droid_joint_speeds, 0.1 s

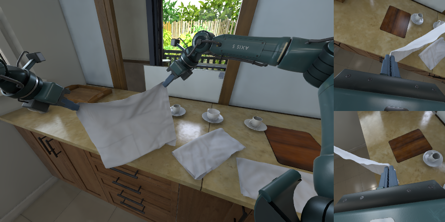R joints 131 54 -121 89 -62 53 -7, 586 -256 353, 54 38 -75, 58 -82 -1, 2. L joints 123 37 -111 95 -77 49 21, 571 86 328, 51 -40 -76, -61 -79 1, 2. Torso joints 480. Head -25 31. Camera 111 -38 532, 78 -36 -52, -42 -91 0

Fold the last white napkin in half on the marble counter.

[-0.11, 0.10, 0.02, -0.36, 0.07, 0.11, -0.30, 1.00, -0.02, -0.47, -0.09, -0.34, 0.04, -0.24, 0.14, 1.00, -0.002, 0.00, 0.00]
